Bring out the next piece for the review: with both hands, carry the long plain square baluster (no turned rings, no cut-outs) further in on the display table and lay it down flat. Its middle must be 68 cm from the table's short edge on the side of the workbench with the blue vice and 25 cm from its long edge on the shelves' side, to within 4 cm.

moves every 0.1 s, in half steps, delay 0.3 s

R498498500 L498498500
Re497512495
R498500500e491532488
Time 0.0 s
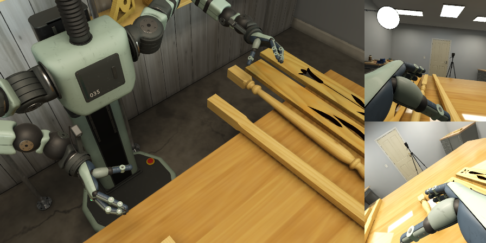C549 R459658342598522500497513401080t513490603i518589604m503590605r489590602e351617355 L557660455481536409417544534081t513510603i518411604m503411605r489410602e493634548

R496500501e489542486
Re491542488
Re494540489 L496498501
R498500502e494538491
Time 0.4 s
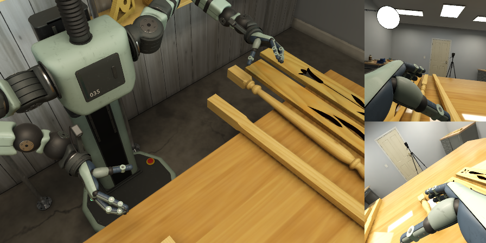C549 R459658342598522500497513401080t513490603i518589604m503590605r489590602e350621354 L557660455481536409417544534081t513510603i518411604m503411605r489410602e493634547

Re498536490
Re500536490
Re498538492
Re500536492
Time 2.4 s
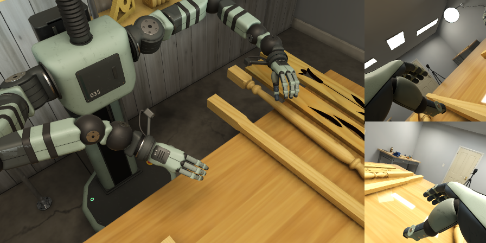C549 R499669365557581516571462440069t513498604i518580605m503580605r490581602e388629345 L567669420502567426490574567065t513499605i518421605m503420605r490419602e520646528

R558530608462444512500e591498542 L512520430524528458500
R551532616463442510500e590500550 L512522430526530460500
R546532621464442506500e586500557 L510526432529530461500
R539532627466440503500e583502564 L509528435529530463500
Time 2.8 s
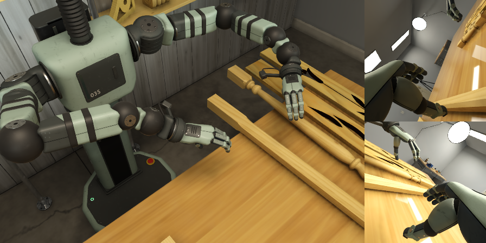C549 R514676387540591509591461487069t513498604i518580605m503580605r490581602e408626353 L572673405512577437526559577070t513501605i518419606m503419605r490419602e530652511

R531530626469442500500e575506566 L506532441528530468500
R522526622473446498500e566516562 L505534448527528472500e482444365
R514524614479450496500e555520558 L507532456525526474500e468452370
R506518597483458495500e544514552 L508528470522522477500e465474393
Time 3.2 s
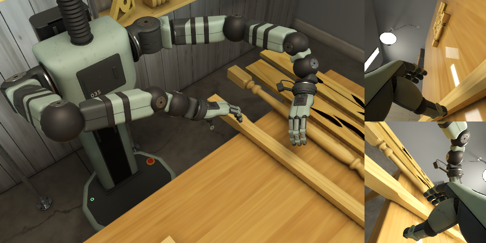C549 R523684413534594501587468537069t513498604i518580605m503580605r490581602e426625365 L575680390520585451557531576070t513501605i518419606m503419605r490419602e536647484

R502514579487466495500 L503528483519516482500
R500508557491476496500 L499524494514512489500
R499504535496486499500 L496516501509508494500
R497502515
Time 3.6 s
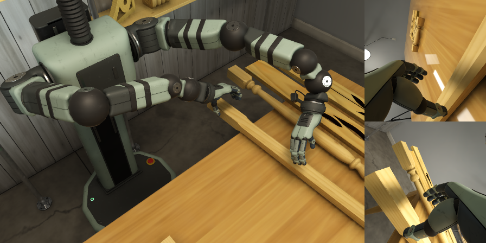C549 R526689436537593499567474570069t513498604i518580605m503580605r490581602e438627378 L578687382527588462574507567070t513501605i518419606m503419605r490419602e531637458

L494504501
hold
R496498499500500498500
L495498503
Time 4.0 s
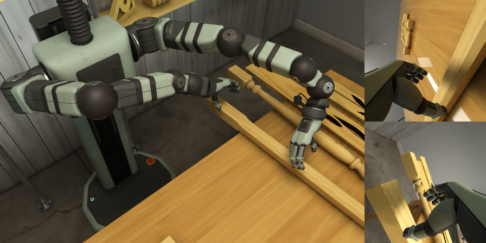C549 R527690443538593499560476576069t513498604i518580605m503580605r490581602e441628384 L578690381529589465577500564070t513501605i518419606m503419605r490419602e529638451

R498498500500500500500
hold
hold
R496498501
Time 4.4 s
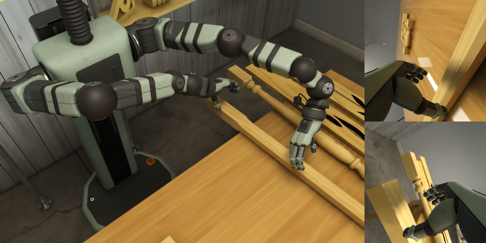C549 R526690443538592499560476576069t513498604i518580605m503580605r490581602e441628383 L578691381529589465577500564070t513501605i518419606m503419605r490419602e529638451

hold
R494496501 L493496504
L489496504
R494496501
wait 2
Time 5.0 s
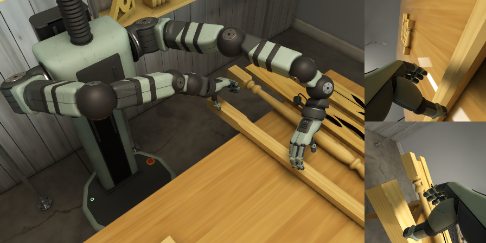C549 R526690443538592499560476576069t513498604i518580605m503580605r490581602e441628383 L578690381528589465577500564070t513501605i518419606m503419605r490419602e529638451

L494498501
R498502498 L494500501
R498514498 L496512501e503508505
R500528500 L498526500
R502540500 L498540502
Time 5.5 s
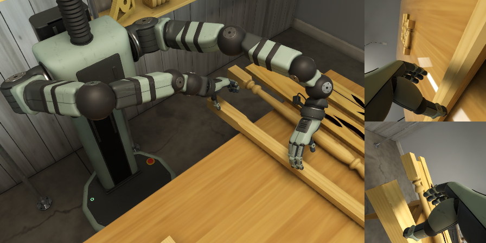C549 R526690443538592499560476576069t513498604i518580605m503580605r490581602e441627383 L577690381529589465577500564070t513501605i518419606m503419605r490419602e529638452

R500546500t500503500i500498500m500498500r500498500 L496546501t500499500i500501500m500502500r500502500e504528501
R498542498t500506500i500494500m500495500r500495500 L496540501t500495500i500504500m500505500r500505500e506522507
R496532501t500507500i500493500m500493500r500494500 L494530501t500494500i500506500m500507500r500507500
R496520501t500509500i500491500m500492500r500492500 L494520501t500492500i500508500m500509500r500508500
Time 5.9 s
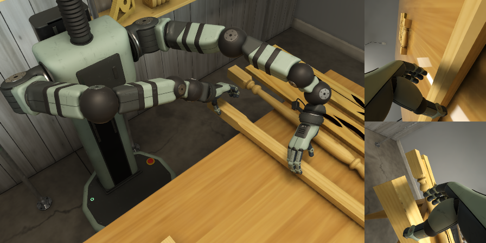C549 R527697443538593499560476576069t513498604i518580605m503580605r490581602e442631384 L578697381529589465577500564070t513501605i518419606m503419605r490419602e530640453

R496510501t500510500i500491500m500490500r500491500 L495510503t500490500i500509500m500510500r500510500
Rt500511500i500489500m500489500r500489500 Lt500489500i500510500m500511500r500511500
Rt500511500i500489500m500489500r500489500 L496498501t500490500i500511500m500511500r500511500
Rt500499500i500489500m500489500r500488500 L496498501t500490500i500511500m500511500r500511500
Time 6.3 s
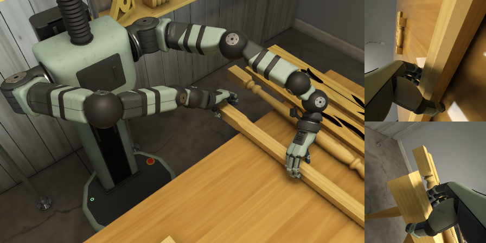C549 R527703443538592499560476576053t513507604i518571605m503573605r490573602e443636384 L578704381528589465577500564055t513495605i518426606m504428605r490427602e531644455

Rt500499500i500499500m500494500r500494500 Lt500502500i500511500m500499500r500499500
Rt501515498i500492499m500498499r500498500 Lt500494499i500504499m500502499r500501500
Rt502533492i500487496m500496497r500497499 Lt501477495i500511497m500506498r500504499
Rt504543485i499480494m500492496r500495499 Lt503463488i499518494m500511497r500506499
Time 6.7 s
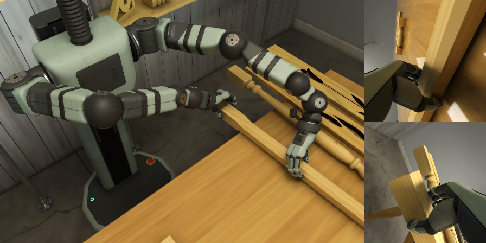C549 R527704443538592499560476576041t513509605i518563606m503562606r490561602e443636384 L578704381528589465577500564038t513488605i518437606m503437606r489437603e531644455

Rt503540487i499479494 Lt504461485i499521493m500511496r500506499
Rt503540485i499476493m500487496 Lt504460484i499523493m500513496
Rr501493498 Lr501506499
Lt504461485
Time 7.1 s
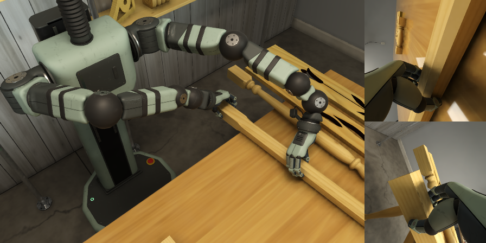C549 R527704443538593499560476576038t513513604i517564605m503563605r489562603e443636384 L578704381529589465577500564036t513487605i517438605m503437605r489437602e531644455

hold
L492496500
R498486500 L492486500
R498472500 L492472500
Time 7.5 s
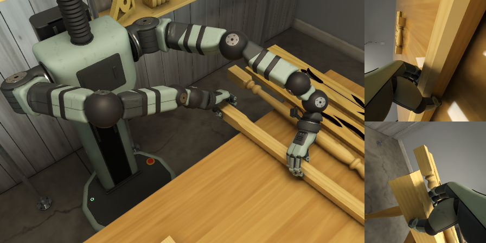C549 R527704443538593499560477576037t513513604i517564605m503562605r489561602e444636384 L578704381529589465577500564036t513486605i517438605m503438605r490438602e531644455

R498454500 L492450500
R496442501e491476496 L492436502
R494442501e491478496 L492430502
R494452501 L491428504
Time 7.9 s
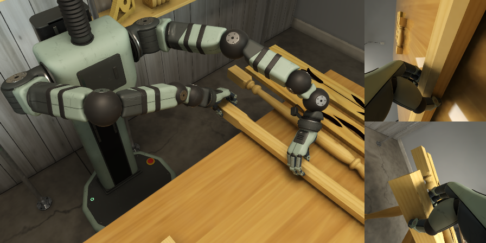C549 R527700442537593499560477576037t513513604i517563605m503562605r490561602e443634384 L578702381529590466577499564036t513486605i517438605m503438605r490438602e531643455

R494472501 L493452504
L495476503
hold
hold
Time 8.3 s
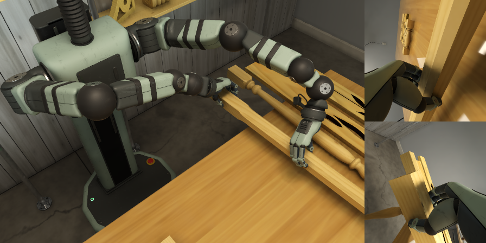C549 R527689442538593499560476576037t513513604i517563605m503562605r490561602e441628383 L578689381529589465577500563036t513486605i517438605m503438605r490437603e530636456

R496500501
hold
L491488504
L491488504
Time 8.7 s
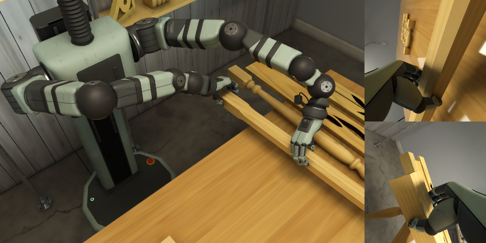C549 R527689442538593499560476576037t513513604i517563605m503562605r490561602e441627383 L578689381529589466577500564036t513486605i517438605m503438605r490437603e530635456

Rt502539485r500495499 L493488504
hold
hold
hold
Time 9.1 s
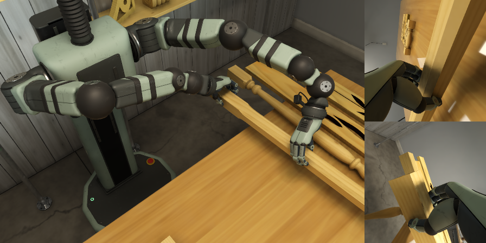C549 R527688443538593499560476576037t513513604i517563605m503562605r489561602e441627383 L578689381529589465577500563036t513486605i517438605m503438605r490437603e530635456

R481500498 L478488501
R466496493 L460486496
R442492486 L438482489t504460484i500522493m501513496r499507498
R423492482 L421480484
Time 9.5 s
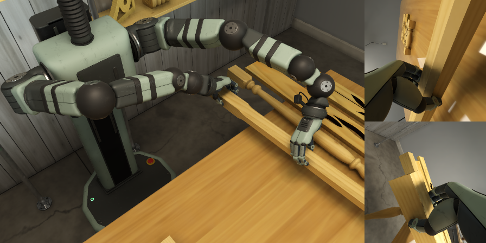C549 R526688442538593499560476576037t513513604i516563605m503562605r489561602e441627383 L578689381529589466577500564036t513487605i517438605m503438605r490437603e530635456

R411494478 L408480483
R409496476e450490447 L406484481
R409500476e448494448 L406488481
R409502476t501539485r501494499e445494452 L406490481e504506507
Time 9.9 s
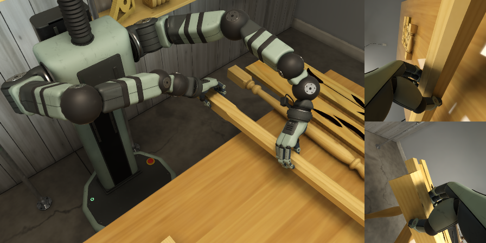C549 R514687439538592499560476576037t513513604i516563605m502562605r489561602e435623376 L565687377529589466577500564036t513487605i518439605m504438606r489438602e532631463

R409504476e443494455 L406492481e502508502
R409506476e442498457 L406496483
R411514476e442506459 L408504483
R420524478e449518462 L415514483
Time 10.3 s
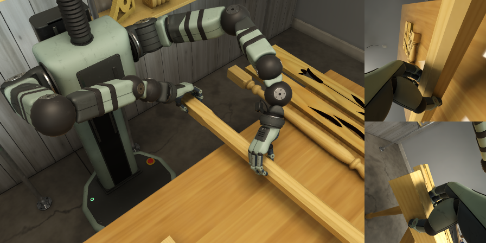C549 R494686434538592499560476576037t513513604i516563605m502562605r489561602e423619365 L545687372529589465577500564036t513487605i518438605m504438606r489437602e532630468

R439538484 L436530489
R461552488 L456544495
R480556494 L478548501
R493550497 L488540502
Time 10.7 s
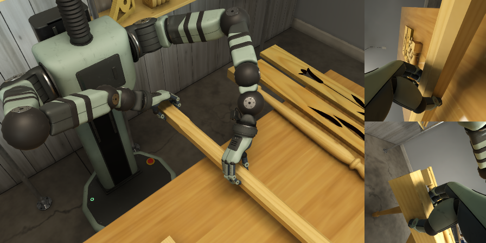C549 R477690429539592499560476576037t513513604i517563605m503562605r489561602e412620357 L528690367529589465577500564036t513486605i518438605m504438606r488438602e532631466

R498538498 L493528504
R498526498 L493518504
R498516498t500539486m501488497 L495510503
R498512498 L495506503
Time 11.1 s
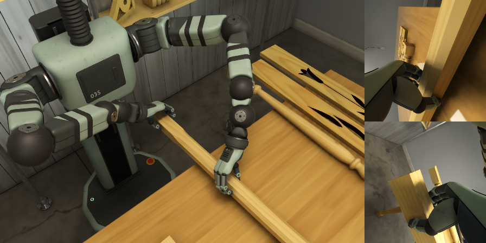C549 R473701428538592499560476576037t513513604i517563605m503562605r489561602e411629353 L525701366529589465577500564036t513487605i518438605m504438606r488438602e533636464

R500506498 L495504503
Lt503460485r502506499
hold
L495500503
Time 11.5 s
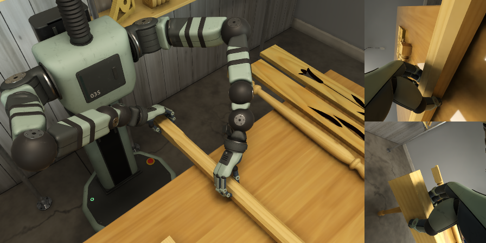C549 R473704428538592499560476576037t513513604i516563605m503562605r489561602e412633352 L524704366529589465577500564036t513487605i518439605m504438606r488438602e533637463

Rt499530492i501482496m501491498r500495499 L497506503t502469491i499517496m500510497r500504499
R500500498t499511498i500494499m500497499r500498500 Lt500489498i500506499m500503499r500502500
Rt500499500i499500500m500501500r500501500 L495504503t500501500i500499500m500499500r499500500
R500498498i499501500 L497502503r500499500
R498496498i500501500m500501500r500501500 L497500503i500499500m500499500r500498500
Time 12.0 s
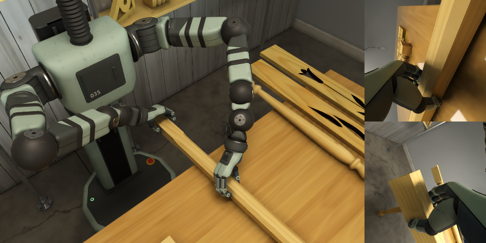C549 R473704428538592499560476576038t513512604i517563605m503562605r489561602e412633352 L524704366529589464577501564036t513487605i518439606m504438606r489437602e533638463

R498494500t500501500i500501500m500501500r500501500 L497500503t500499500i500498500m500498500
R498492500t500499500i500503500m500503500r500503500 L497496503t500501500i500497500m500496500r500496500
R498482500t500495500i500506500m500506500r500507500 L497486503t500504499i500494500m500494500r500494500
R498470502t499493500i501509500m500509500r500510500 L495472505t500505499i500491500m500492500r500491500
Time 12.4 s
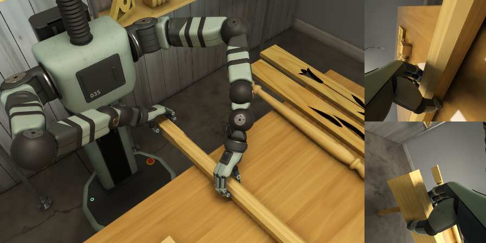C549 R473703428538592499560476576042t513510604i516565605m503564606r489563603e412632352 L524704366529589465577501564041t513490605i518437606m504437606r489436602e533638463

R500450502t499492500i501511500m500510500r500511500 L489452515t500506500i500489500m500490500r500489500
R506432501t500492500i501511500m500511500r500511499e482446512 L482434522t500507500i500489499m500489499r500488500
R511422502t500492500i500511500m501511500r500511499e479444515 L473422534t500508500i500489499m500489499r500489500
R515418501t500491500i500508500m501511500r500510500 L466418542t500509500i500492500m500489499r501491500
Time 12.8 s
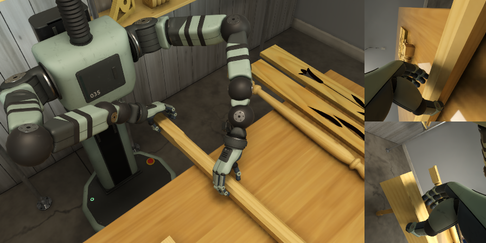C549 R474699428538592499560476576054t513505605i517573605m503571606r489571603e411629353 L524699367529589465577500564052t512494604i518430606m504430606r489429602e533636464

R515420501t500491499i500507499m500510500r500511500 L469422537t500510499i500492500m500489500r500490500
R513428501 L475430528t500508499r500494500e494474522
R508446498 L483446518i500495499r500496500e497484513
R502466500 L488466511
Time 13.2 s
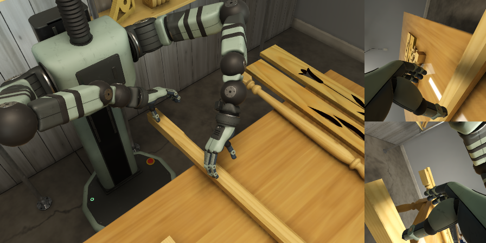C549 R477682428538592499560476576079t512494604i517586605m504584606r489584602e407616357 L518682374529589465577501564075t512504604i518417605m504416605r489416602e532628471

R500484500 L493484504
hold
hold
hold
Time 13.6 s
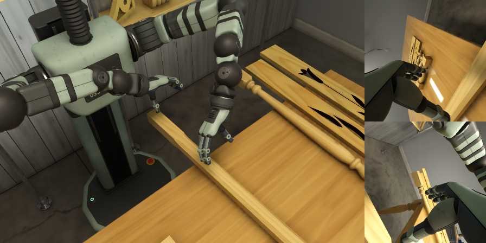C549 R479672428538592499560476576080t512490603i517589604m503589606r489590602e403608360 L515672378529589465577501564081t512510603i518411604m504410605r489410602e531623476

hold
hold
R498500500 L500500500
L500502500
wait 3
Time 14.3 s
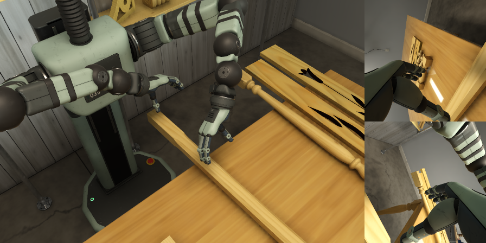C549 R479672428538592499560476576080t512490603i517589604m503589606r489590602e403608360 L515672378529589465577500564081t512510603i518411604m504410605r489410602e531623476

hold
hold
L498498500
hold
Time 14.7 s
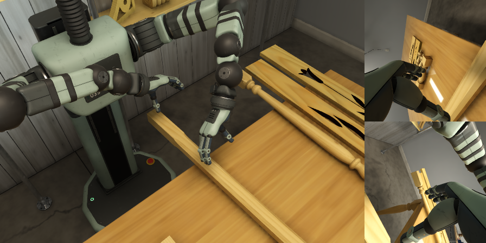C549 R479672428538592499560476576080t512490603i517589604m503589606r489590602e403608360 L515673378528589465577500564081t512510603i518411604m504410605r489410602e531623476

hold
hold
hold
hold
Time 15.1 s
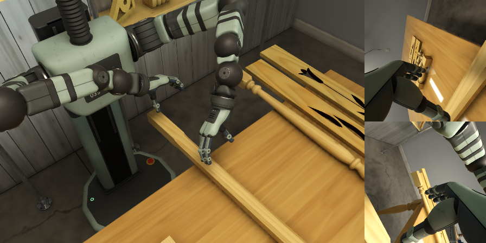C549 R479672428538592499560476576080t512490603i517589604m503589606r489590602e403608360 L515673377528589465577500564081t512510603i518411604m504410605r489410602e531623476

done
